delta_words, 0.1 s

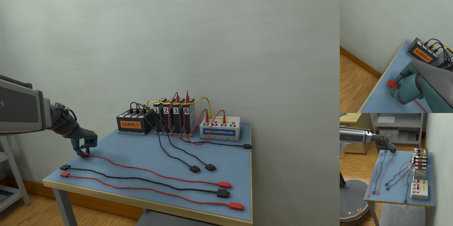R -373 371 708, -10 99 3, 35 0 94, 0, tips 14 38 122, 16 65 122, 7 34 77, -8 29 70, -17 31 62. Base. Camera 386, -3 31 95, 100 9 0

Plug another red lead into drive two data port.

R right 1 near 1 tipaway 3 tipleft 9t501506498i501495499m500500499r500500497l501500501 B500500500
